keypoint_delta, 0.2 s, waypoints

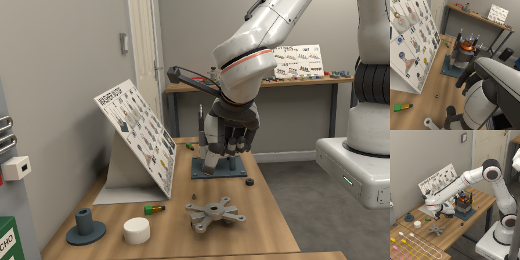R 19 265 648, -26 96 7, 23 -1 97, 33, tips 22 28 161, 22 104 162, 9 62 106, -14 57 94, -30 55 85. Base. Camera 1165, -2 27 96, 100 6 0

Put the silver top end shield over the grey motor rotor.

R498523464526504484497504478t501500500i500500500m500500500r500500499l500500500 B500499500
